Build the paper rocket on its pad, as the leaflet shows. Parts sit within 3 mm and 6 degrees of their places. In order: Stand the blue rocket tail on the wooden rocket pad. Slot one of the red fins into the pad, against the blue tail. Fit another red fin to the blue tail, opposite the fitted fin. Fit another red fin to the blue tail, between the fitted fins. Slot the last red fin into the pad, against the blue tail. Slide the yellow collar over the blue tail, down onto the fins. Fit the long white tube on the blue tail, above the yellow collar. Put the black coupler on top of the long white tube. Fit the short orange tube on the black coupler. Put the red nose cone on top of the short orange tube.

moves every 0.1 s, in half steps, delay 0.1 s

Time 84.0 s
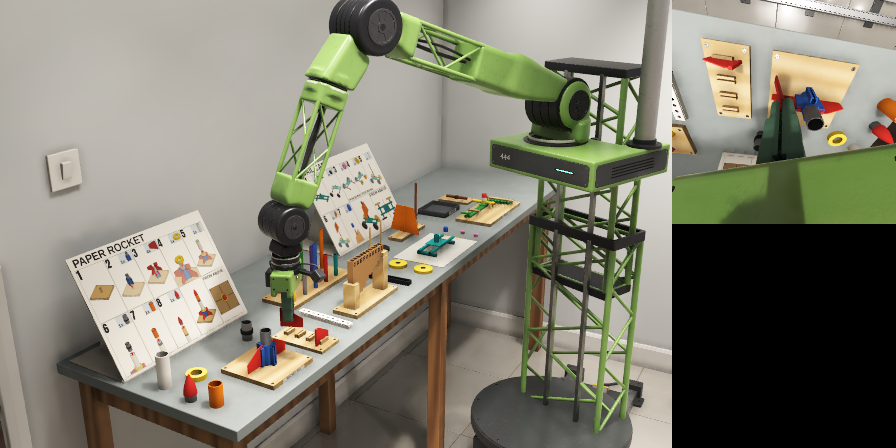C519 R468697649500600500471500404001e516534683

R475504446500556500500
R479522457500536502500
R487534474498514502500
R495534487498504500500
R499520496
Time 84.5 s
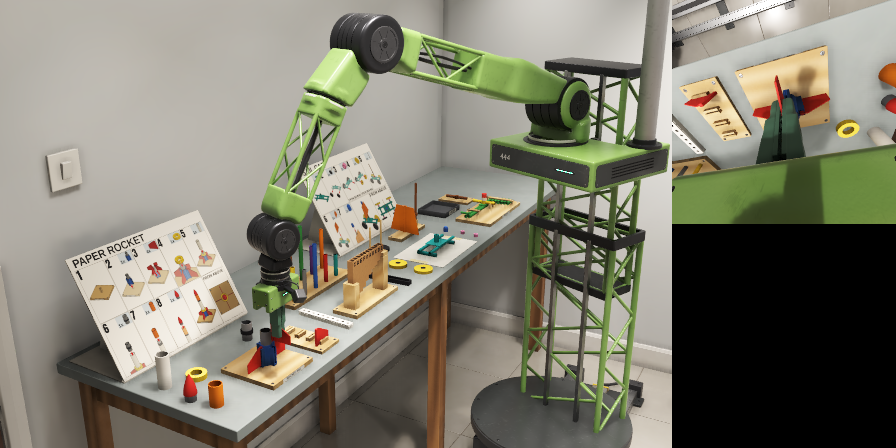C519 R463703639500600500445500416001e516544678

R500508500
hold
R500502500
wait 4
R498500502
R497504505
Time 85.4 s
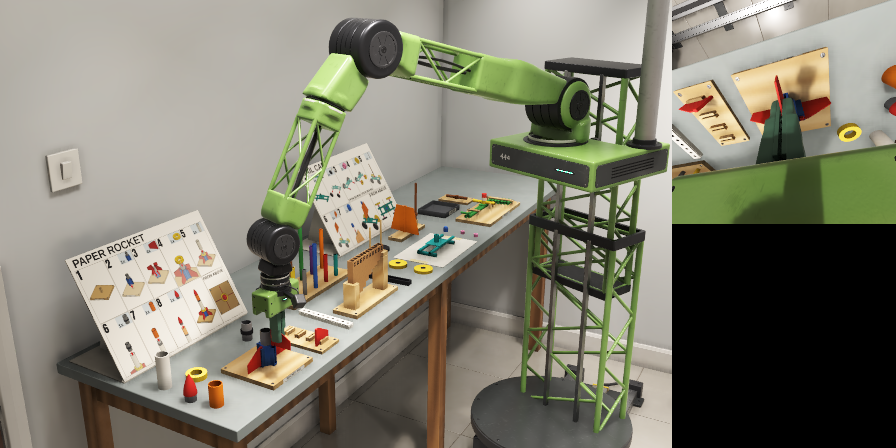C519 R463704639500600500445500416001e515545678

R499506504
R500506502
R500506500
R500508500
R500510500
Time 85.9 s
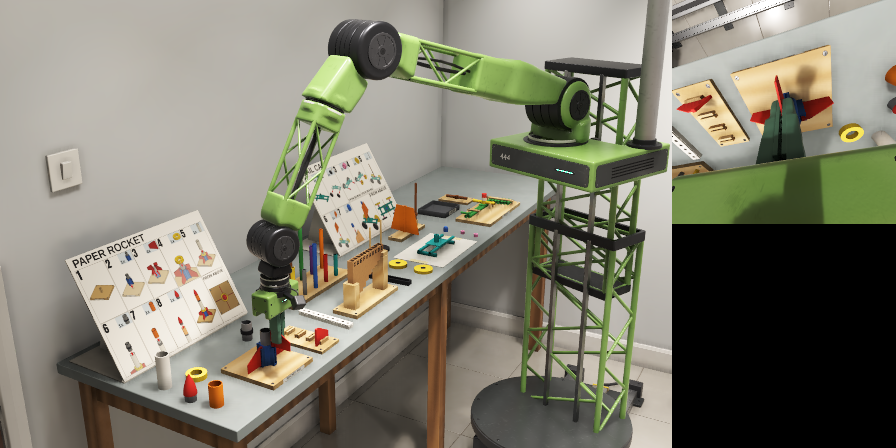C519 R463706640500600500445500416001e515546678

R500510500
R498510500
R498512500
R500512500
R502512500
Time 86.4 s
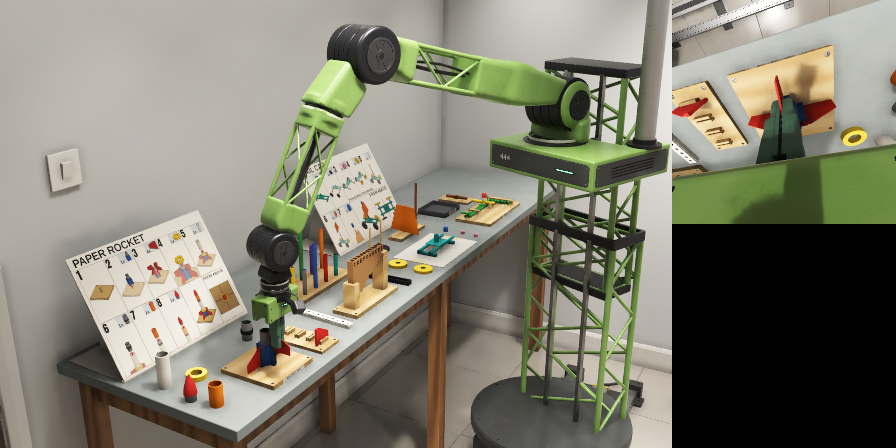C519 R463708640500600500445500416001e514549678

R502510500
R500512500
R500512500
R500512500
R500512500
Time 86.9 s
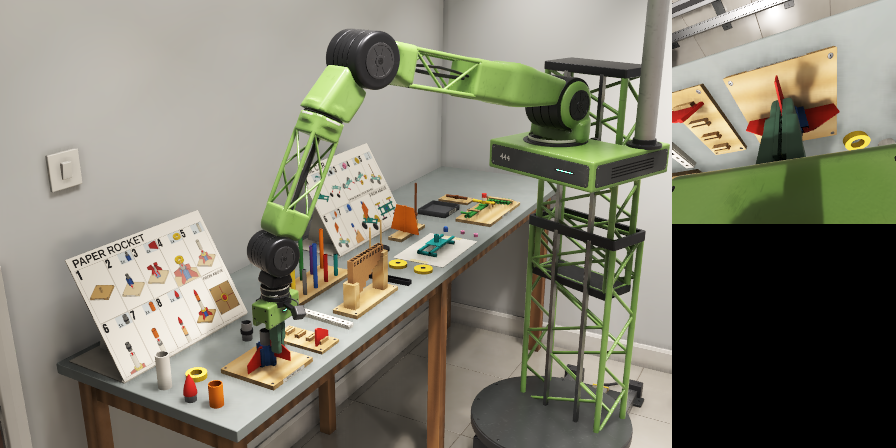C519 R463711640500600500445500416001e514551677

R500510500
R500508500
R500510500
R500512500
R500512500
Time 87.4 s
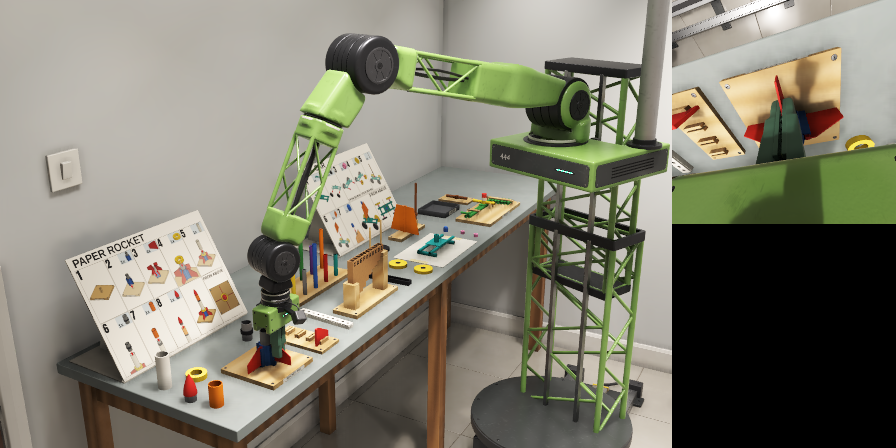C519 R463714640500600500445500416001e513554677

R500508500
hold
hold
R500500500500500500510
hold
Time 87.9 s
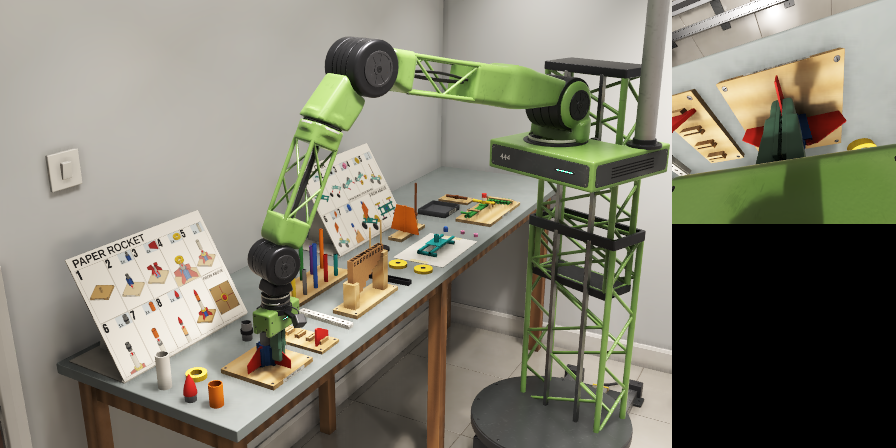C519 R463716640500600500445500416002e513555677

hold
hold
R500498500
R500488500
R500474500
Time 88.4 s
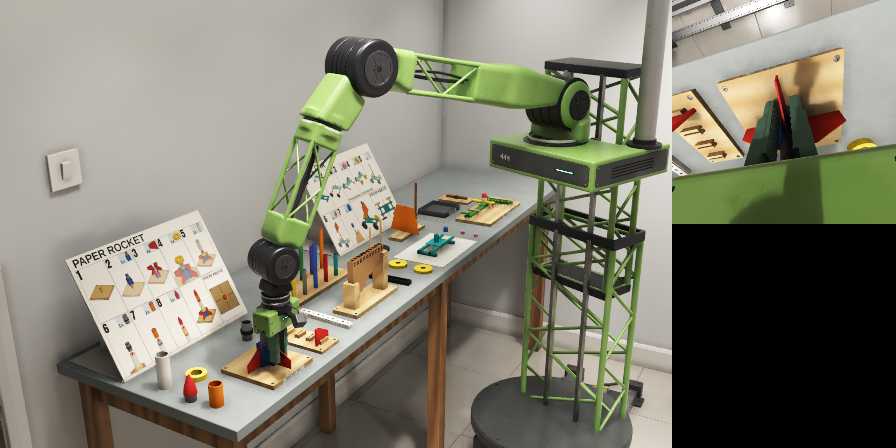C519 R463715640500600500445500416016e513554677

R502450502500494500500
R503430504500486500500
R511430512500466500500
R519444523502448500500
R525464532502438500500
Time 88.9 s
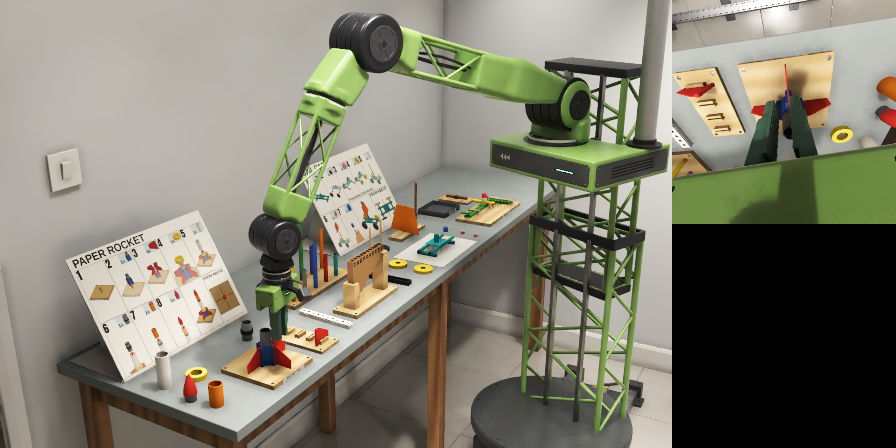C519 R465699643500600500467500406016e516539680

R527478535500434500500
R530492537500432500500
R530498539502434500500
R532502539502434500500
R530504541500432498500
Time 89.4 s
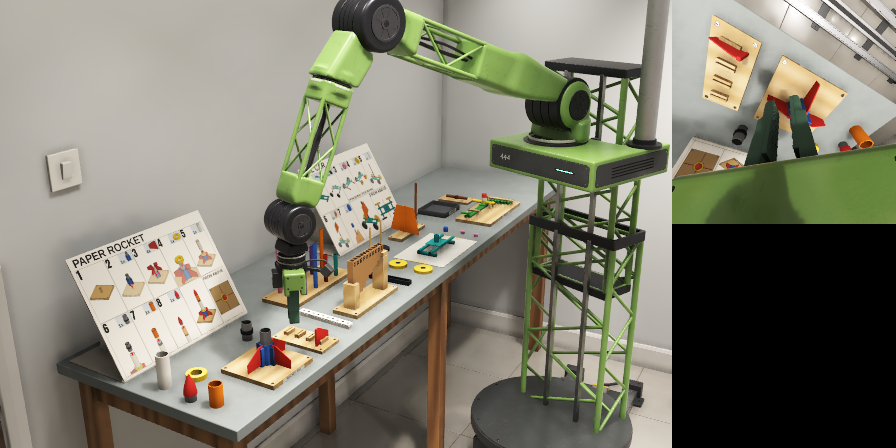C519 R473697653499600500529500404016e517531684

R530504541500432498500
R530504541500434500500
R537504544500434500500
R540508547502440500500
R533524542502460500500
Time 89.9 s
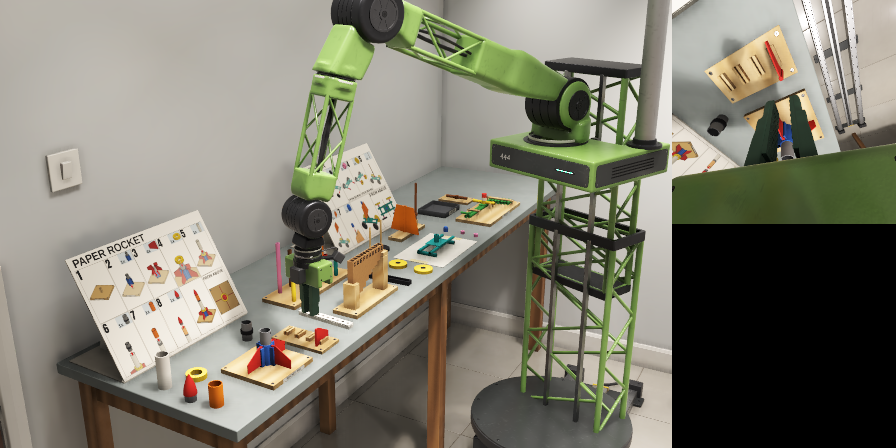C519 R484699666500600500581500441016e517527688

R524538528500482500500
R511536514500494500500
R503520506
R500510500
R500506500
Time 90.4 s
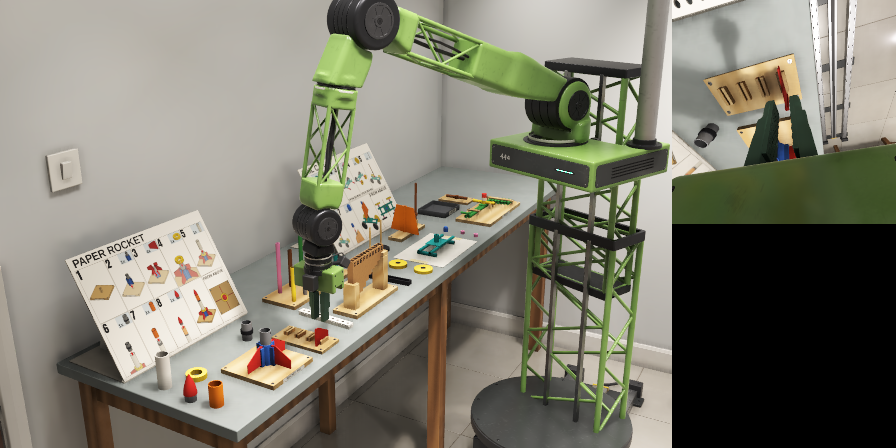C519 R486705669500600500584500446016e515531688

hold
hold
hold
R500508500
R500518500
R500534498
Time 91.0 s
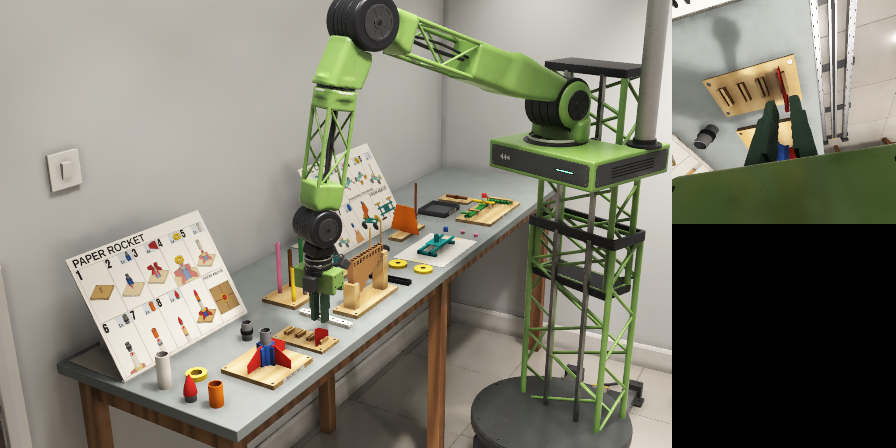C519 R486707669500600500584500445016e514533687

R500544498500500500496
R500544500
R500536500500500500496
R500524500
R500514500
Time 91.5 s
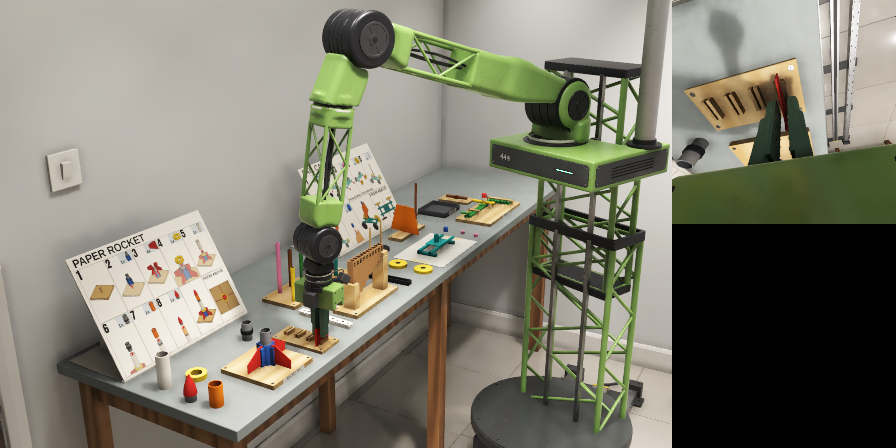C519 R486717669500600500584500445011e511542685

R500506500
R500502500
hold
hold
R500500500500500500489
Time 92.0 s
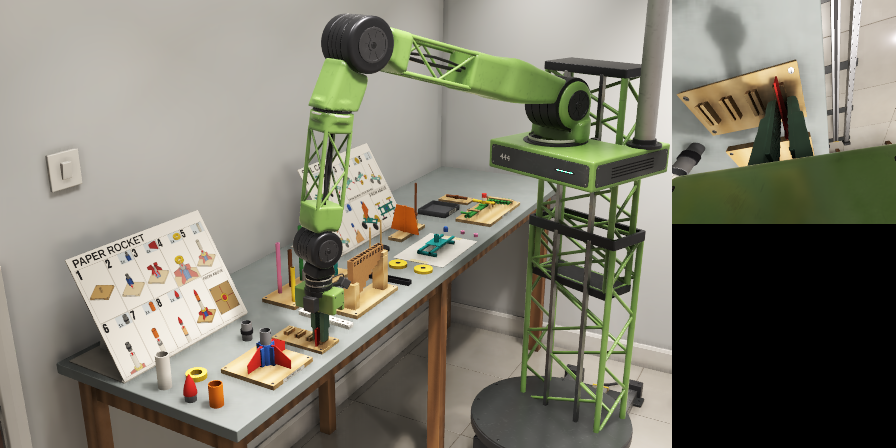C519 R486718669500600500584500445011e511543685

hold
hold
hold
R500498500
R498488500
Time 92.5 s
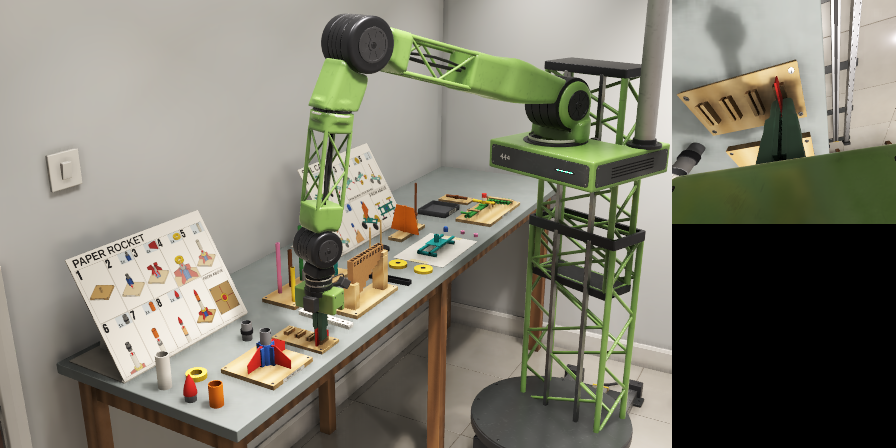C519 R486718669500600500584500445001e511543685

R494474501500498500500
R474456505500488500500
R453444507500474500500
R445450509500456500500
R446464505500444500500
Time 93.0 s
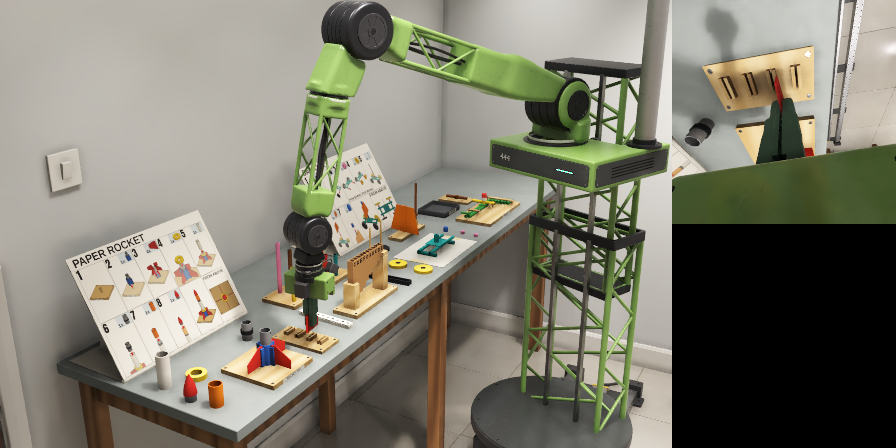C519 R478707670500600500593500463001e511535691

R447472500500438500500
R448476496500436500500
R451478489500434500500
R452482483500434500500
R455484476500436502500
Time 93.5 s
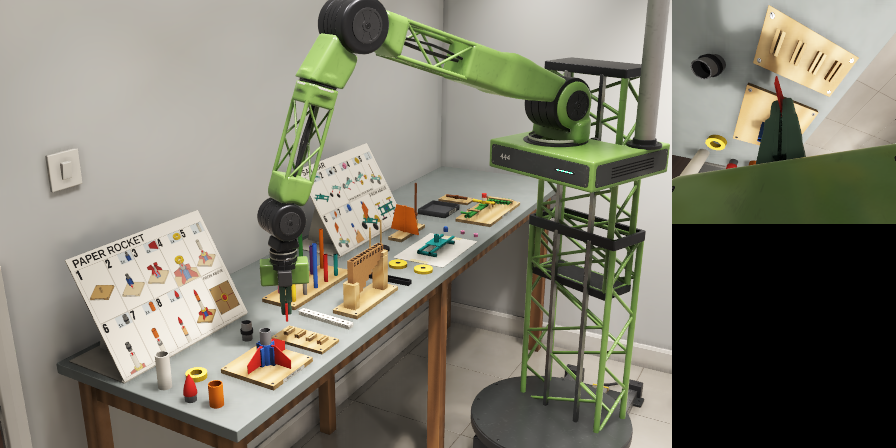C519 R462700667500600500596500528001e509534695

R456486472500436502500
R459490465500434500500
R461494459500436500500
R461496447498440500500
R461500438498446500500
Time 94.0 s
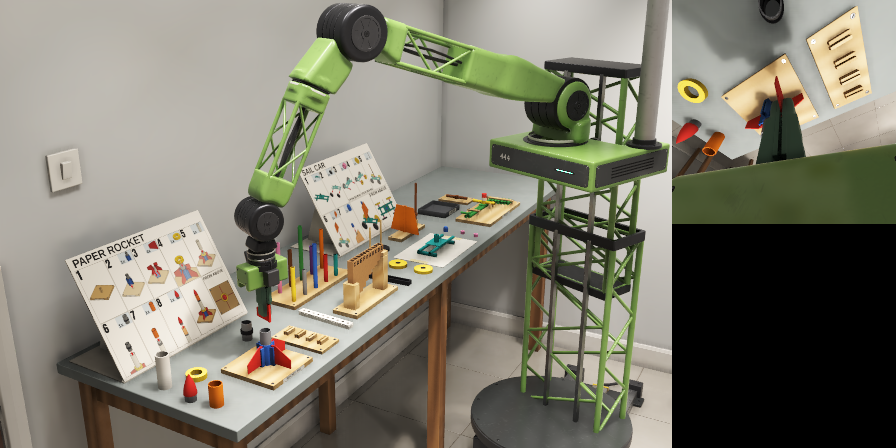C519 R452697657500600500568500573001e509539692

R470520451500464500500
R482536471500484502500
R491534487
R497522496
R502510500
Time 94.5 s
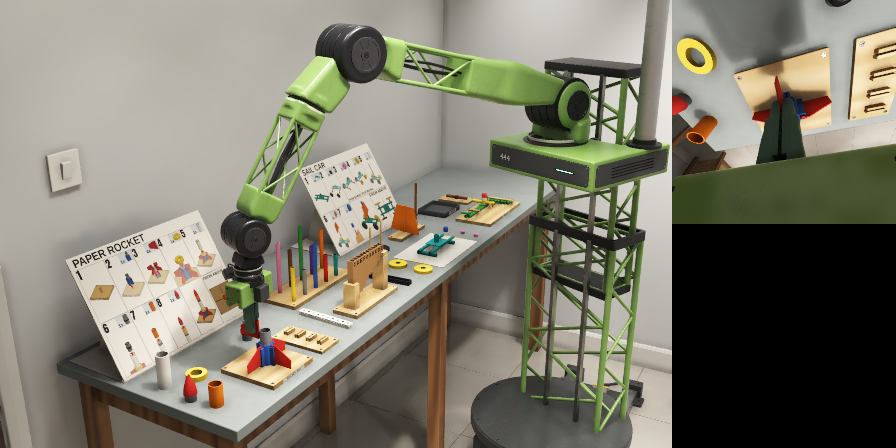C519 R448704650500600500555500584001e508549688

hold
R500500500
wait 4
R502500500
R504502499
R504504497
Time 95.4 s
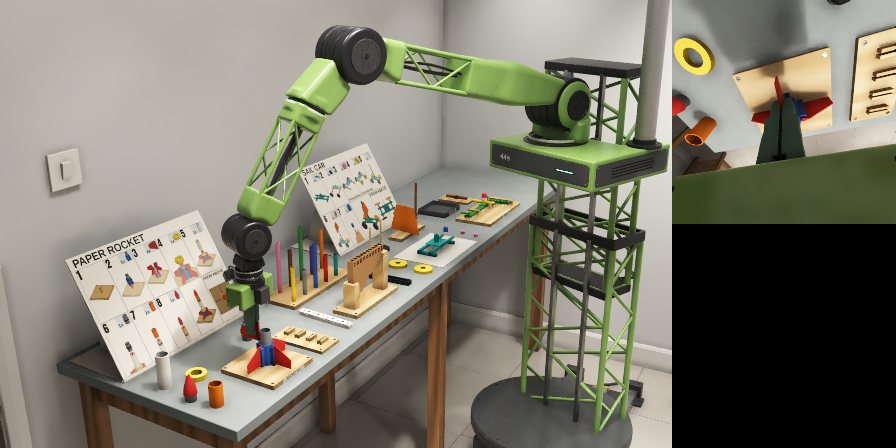C519 R448704650500600500555500584001e508549687

R502504498
R500506500
R500508500
R500512500
R500512500
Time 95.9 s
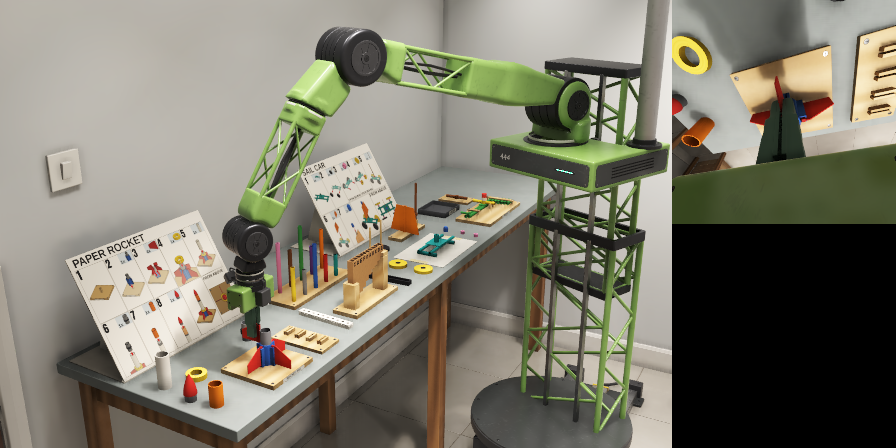C519 R449707650500600500555500584001e507551687

R500510500
R500510500
R500510500
R498510500
R498510500
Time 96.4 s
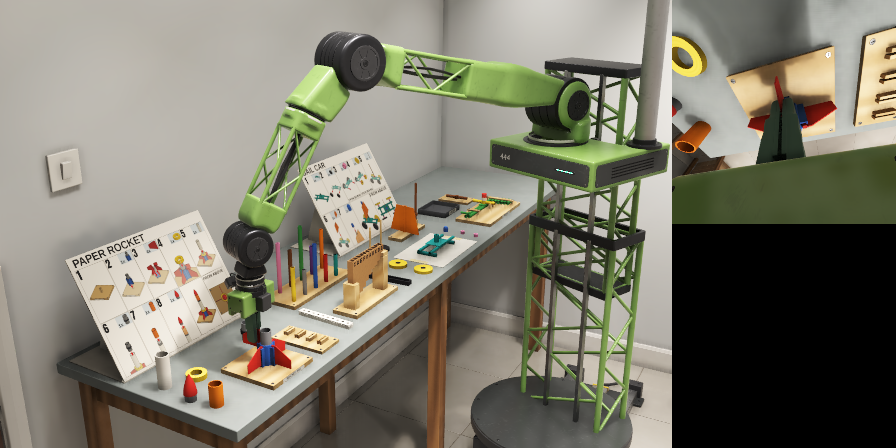C519 R449709650500600500555500584001e507553687

R500512500
R502512500
R500510500
R500510500
R500512500
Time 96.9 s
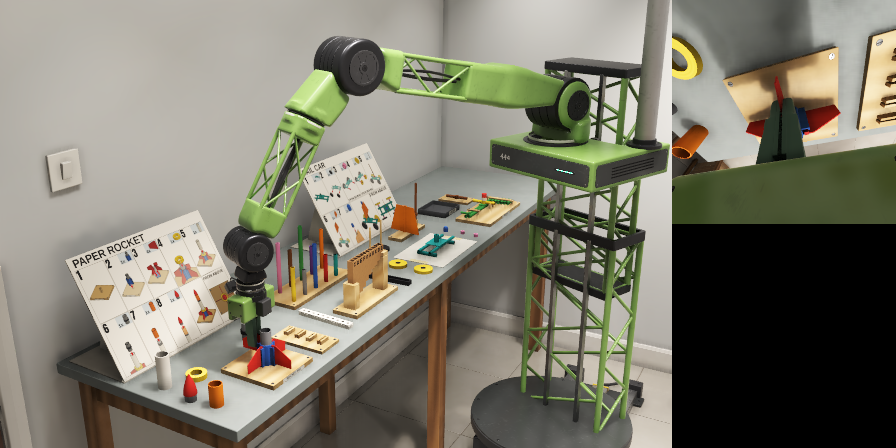C519 R448712650500600500555500584001e506556686

R500512500
R500510500
R500510500
R500510500
R500508500
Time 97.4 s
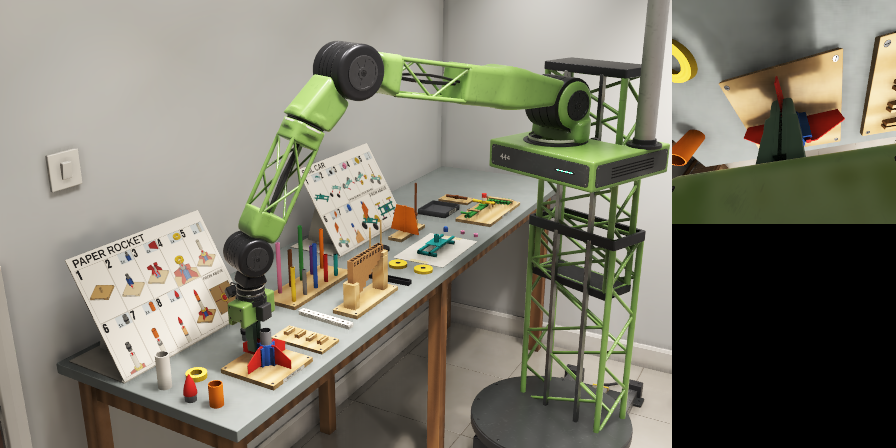C519 R448715650500600500555500584001e506558686

hold
hold
hold
R500500500500500500510
hold
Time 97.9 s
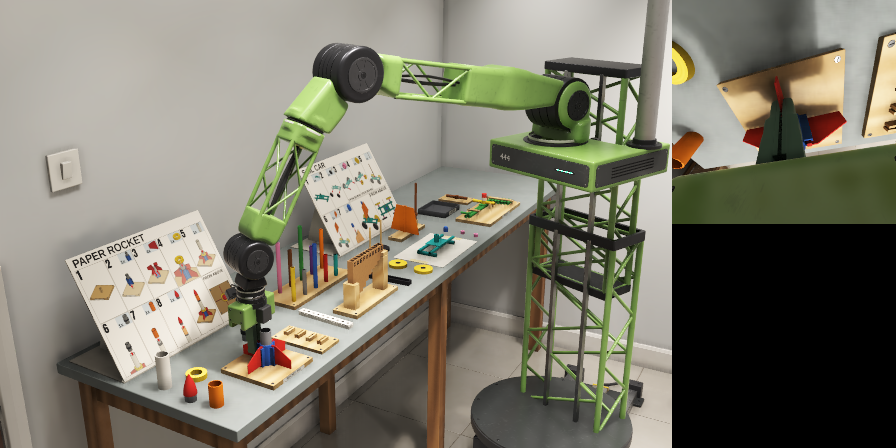C519 R448716650500600500555500584007e506559686

hold
hold
R500494500
R500484500
R493468495501498504505
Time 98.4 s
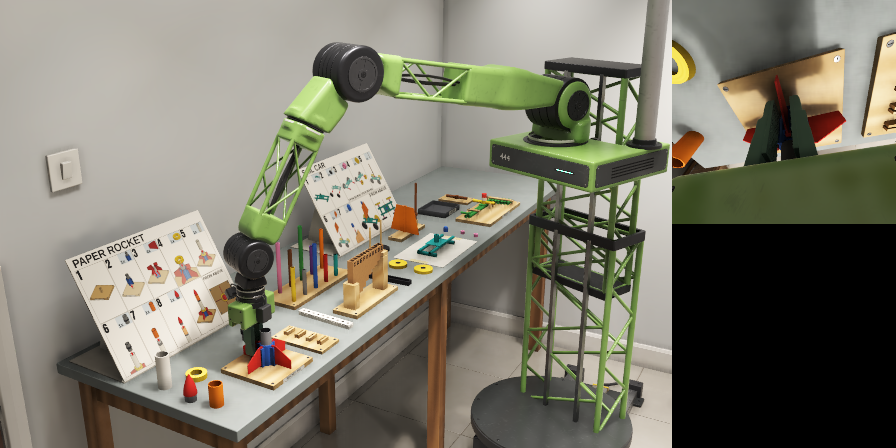C519 R448714650500600500555500584016e506557686

R482452489504496507500
R477452486509490515512
R476468490516484521500
R476482492523482524510
R474486493521480526500
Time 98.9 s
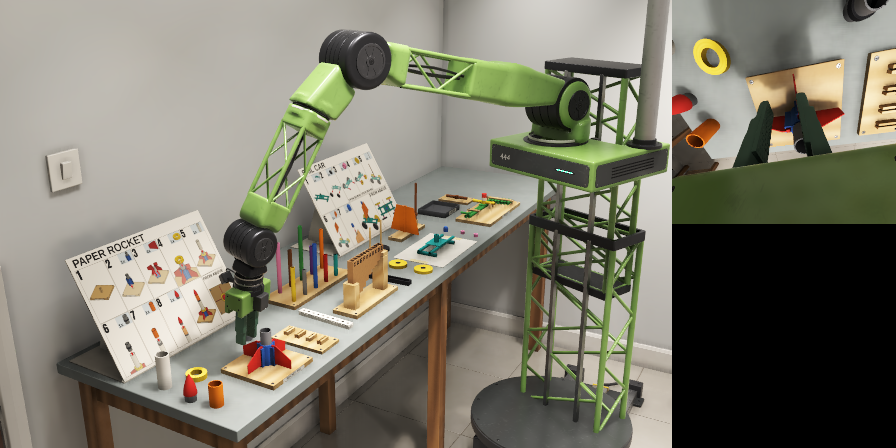C519 R443705647485598510546498589038e511551681

R474488491520480529508
R474490491518480529500
R475492489514478528500
R475492487511478526508
R475492487509478525500
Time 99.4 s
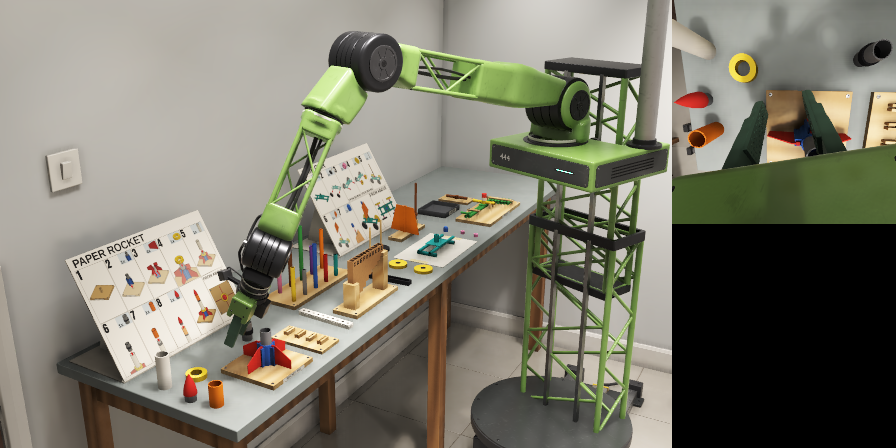C519 R436702644458589518528494596053e516552674

R477494484507478523500
R477496484502476522508
R477498484500474520500
R477502484498474519511
R476506480497474515500
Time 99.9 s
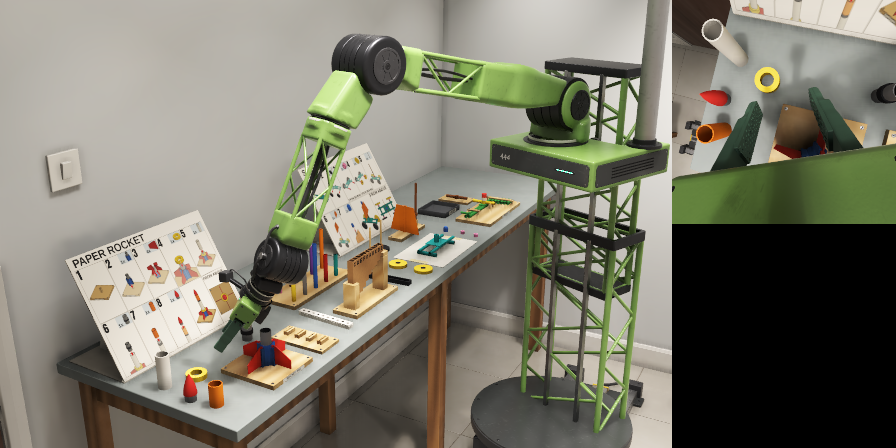C519 R429701640439578508507496600069e516553673

R476510480494474513500
R474520483494478509500
R475532489495488505500
R476534492497496505500
R483522497
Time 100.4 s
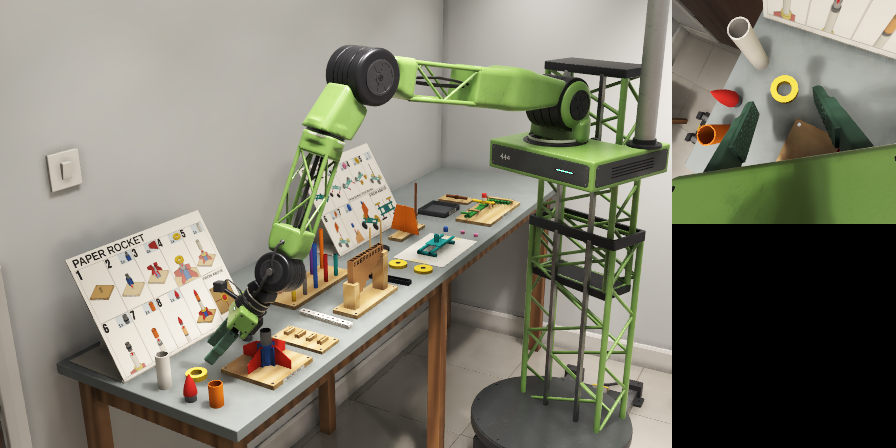C519 R423707636433574495492500600072e513561675

R490510500
R496504499
R498504498
hold
hold
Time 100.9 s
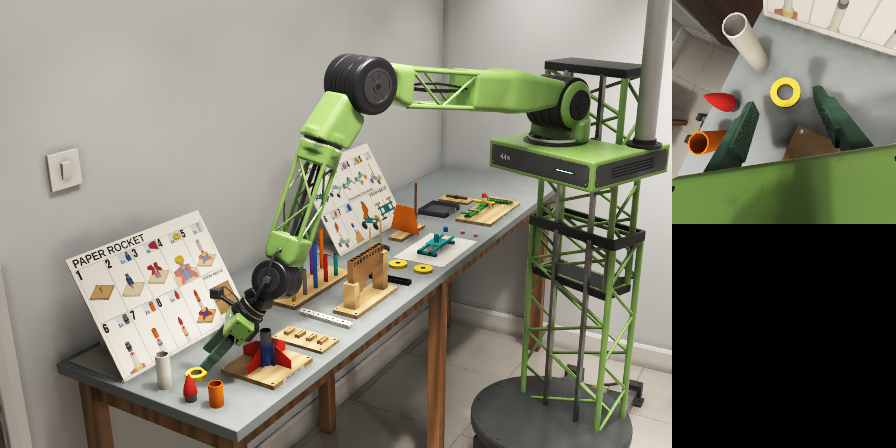C519 R421709636432573495492500600072e512564675

hold
R494506499
R487514498500500500495
R477526498
R471534498500500500489
R471534498
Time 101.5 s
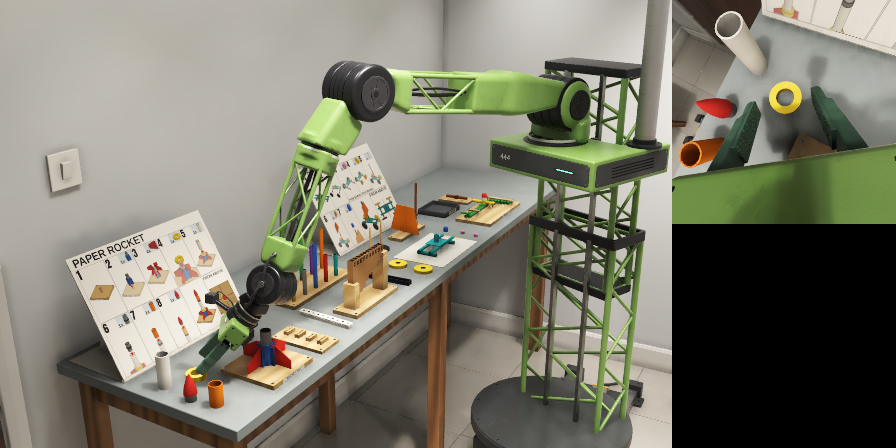C519 R417714636432573495492500600060e510570676

R475526499498500500497
R484518499
R489510498
R496506499
hold
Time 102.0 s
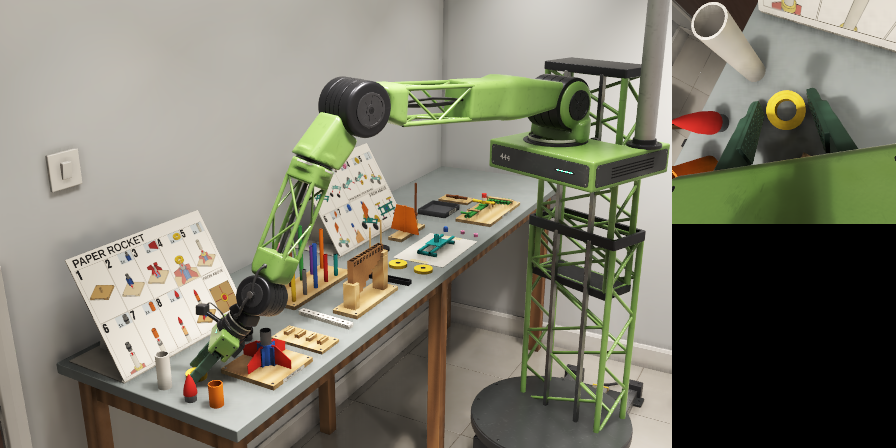C519 R413719635432573494492501600057e509577676

hold
hold
R500500500500500500486
hold
hold
hold
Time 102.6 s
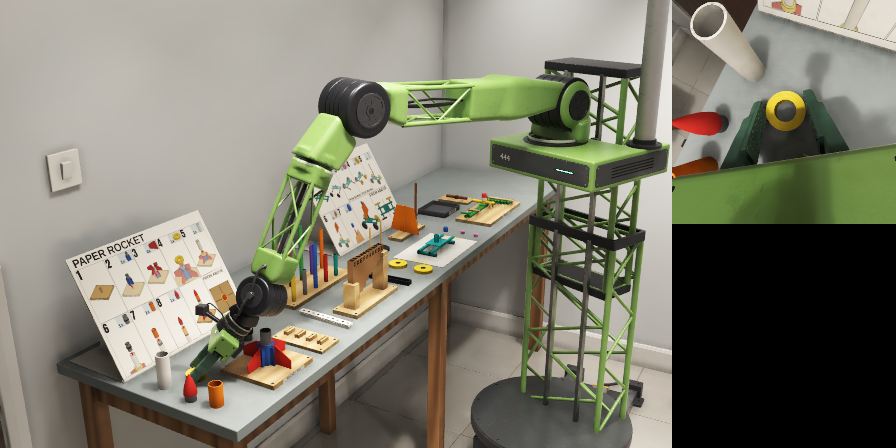C519 R413719635432573494492501600047e509577677

R500498500
R500488500500500500495
R507474503
R526450507
R547430509500498500500
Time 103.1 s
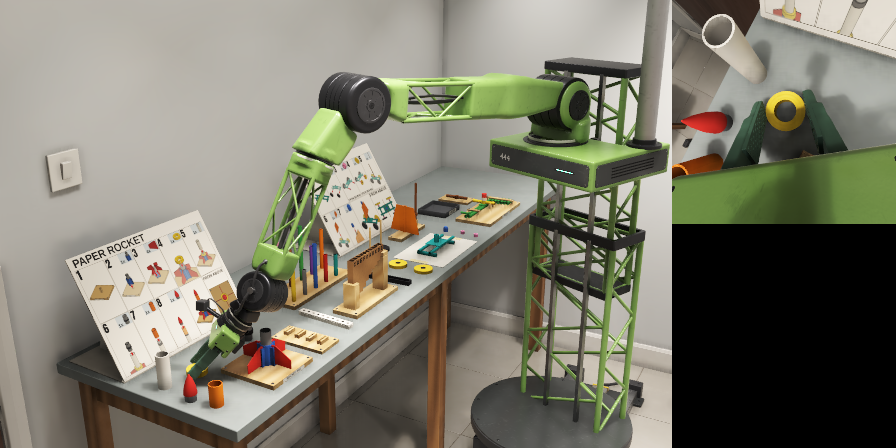C519 R415713636432573494492501600047e510570677

R566418514502494500500
R579420517502492500500
R591428519500490500500
R598438522500490498500
R600452523502492498500
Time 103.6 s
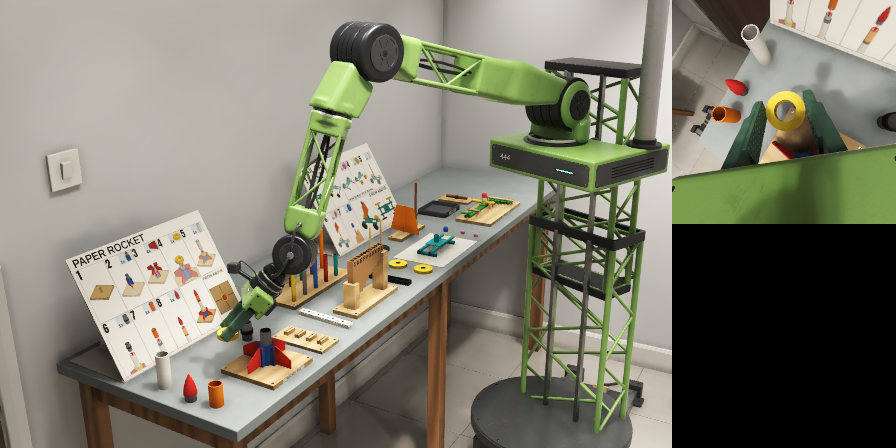C519 R437693641432573489485501599047e518541677

R594466522502494498500
R568498515
R536526507
R513534504
R504520501
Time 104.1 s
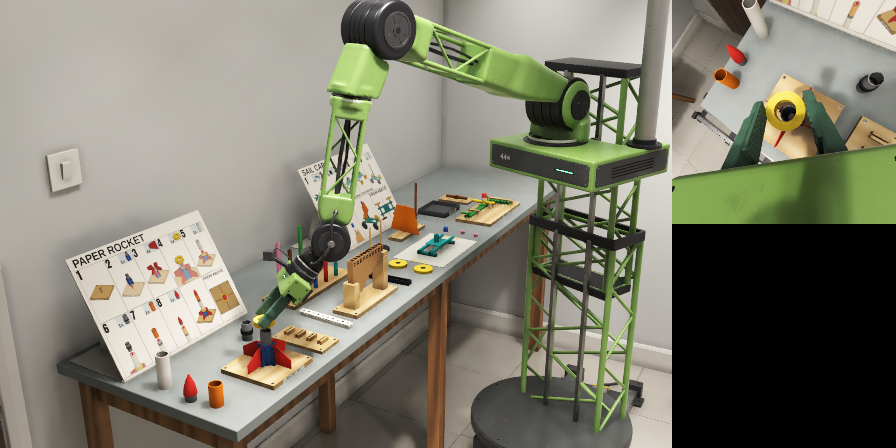C519 R452693644433574488482500598047e522536674

R500506500
R500504500
hold
hold
hold
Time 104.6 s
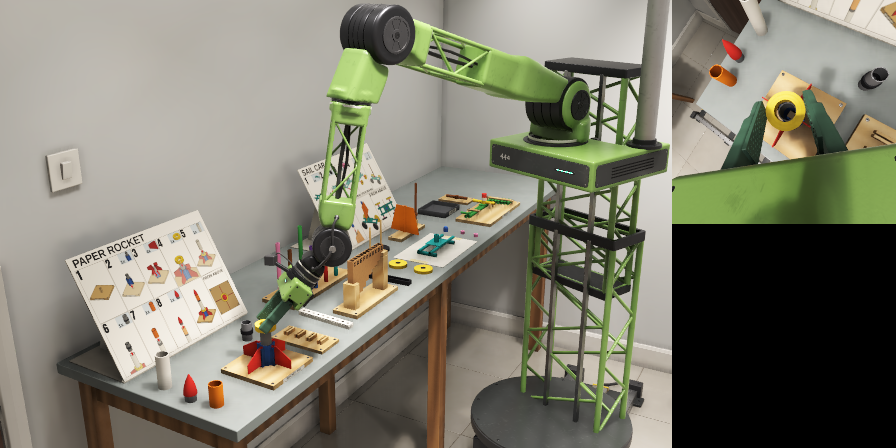C519 R452694644433573488482500598047e522537674

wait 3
R500502500
R500506500
R498510500
R500512500
R500512502
R500512500
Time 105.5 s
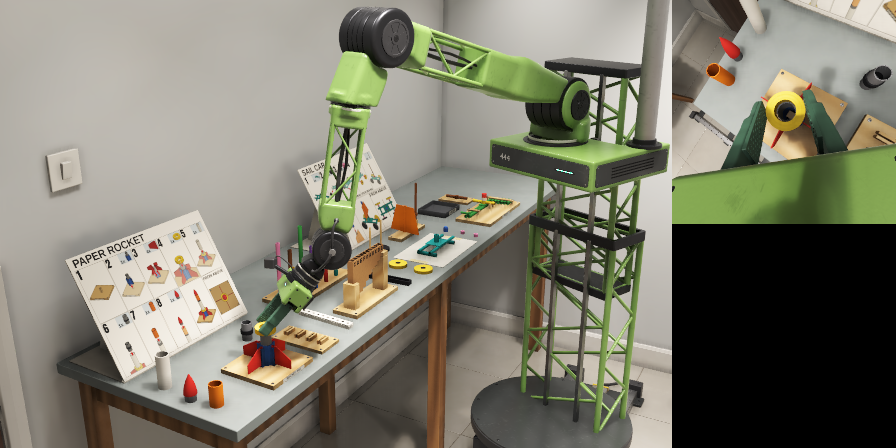C519 R452696644433573488482500598047e521539674

R500512500
R500512500
R500510500
R500510500
R500510500
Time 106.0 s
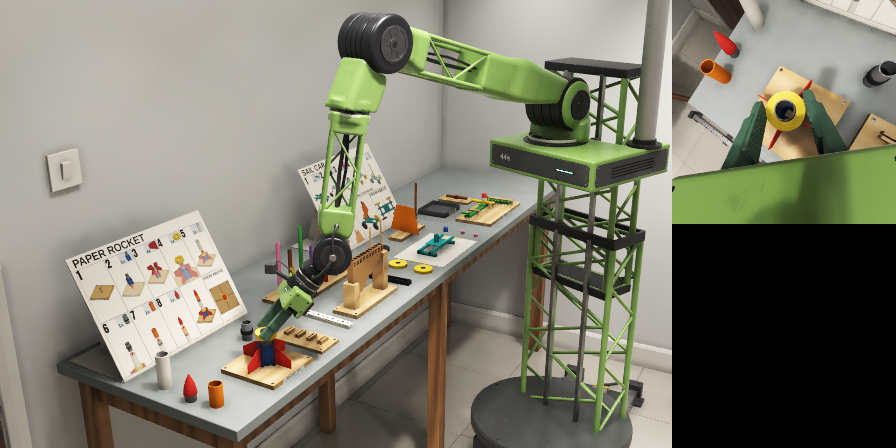C519 R452699644433574488482500598047e520542673

R500512500
R500512500
R500512500
R500512500
R500508500
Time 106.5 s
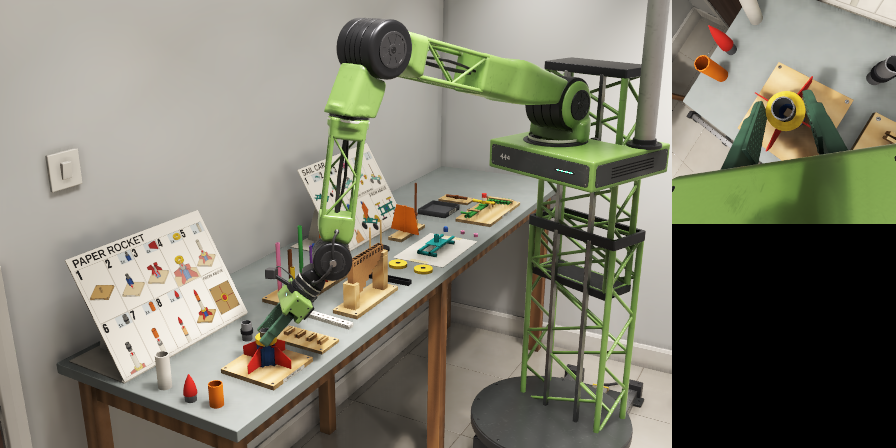C519 R452703644433574488482500598047e520545672

R500504500
R500500500
hold
hold
R500500500500500500515
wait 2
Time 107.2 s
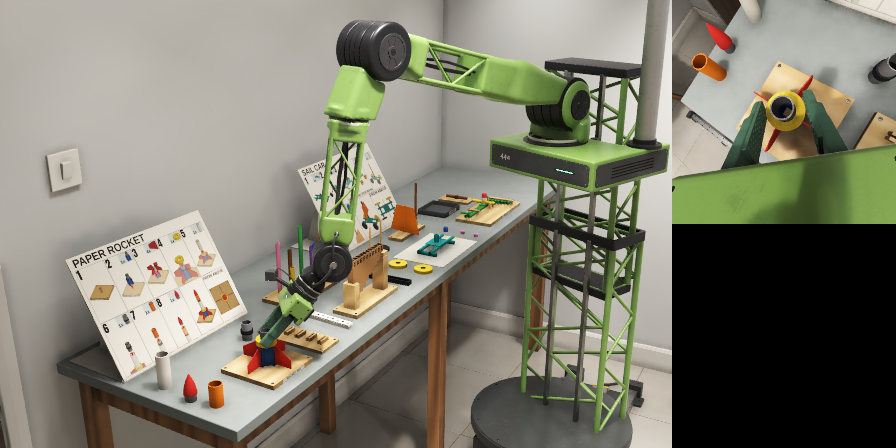C519 R452703644433573488482500598052e520546672

hold
R504494501
R511486502
R503474495500500502500
R483462487
